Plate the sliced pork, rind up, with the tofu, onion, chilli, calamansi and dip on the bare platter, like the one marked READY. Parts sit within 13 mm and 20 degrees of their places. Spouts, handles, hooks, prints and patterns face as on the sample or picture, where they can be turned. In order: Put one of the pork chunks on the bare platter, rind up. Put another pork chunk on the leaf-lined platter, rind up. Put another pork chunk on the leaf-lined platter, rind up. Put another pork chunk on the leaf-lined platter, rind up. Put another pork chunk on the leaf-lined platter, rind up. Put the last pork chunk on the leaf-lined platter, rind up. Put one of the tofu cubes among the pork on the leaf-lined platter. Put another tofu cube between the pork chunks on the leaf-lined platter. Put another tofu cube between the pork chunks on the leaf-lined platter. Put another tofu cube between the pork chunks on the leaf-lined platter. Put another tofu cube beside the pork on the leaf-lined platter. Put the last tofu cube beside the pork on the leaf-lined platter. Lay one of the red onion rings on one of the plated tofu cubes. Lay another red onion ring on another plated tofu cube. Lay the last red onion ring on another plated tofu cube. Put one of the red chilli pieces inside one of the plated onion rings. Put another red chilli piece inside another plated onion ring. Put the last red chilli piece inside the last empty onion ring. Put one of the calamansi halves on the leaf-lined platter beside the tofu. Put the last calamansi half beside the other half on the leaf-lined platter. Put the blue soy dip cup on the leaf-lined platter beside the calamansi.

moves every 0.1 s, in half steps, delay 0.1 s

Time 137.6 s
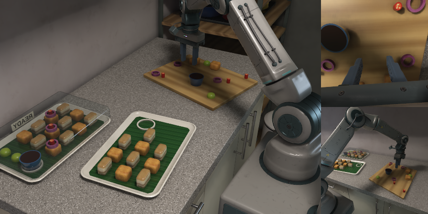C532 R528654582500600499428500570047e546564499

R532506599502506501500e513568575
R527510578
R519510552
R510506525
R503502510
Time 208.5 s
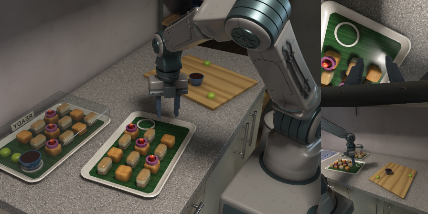C532 R506653484499600500599501511042e543553414

R569500591e489486564
R569502591e485490565
R569502590e487492570
R571502590e490494573
R571504590501500498500
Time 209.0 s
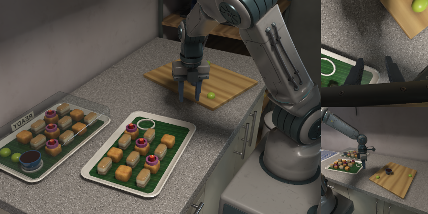C532 R524653507499600500599501511042e541549432

R569508590
R566512586
R564518581e483512581
R548524560e482516566
R530526539e485516548
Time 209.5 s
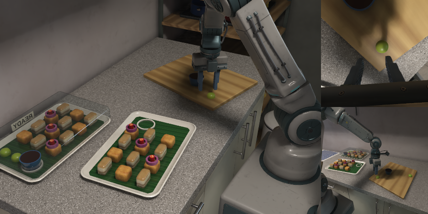C532 R541656529500600500599500511042e539550453

R515518518
hold
hold
hold
hold
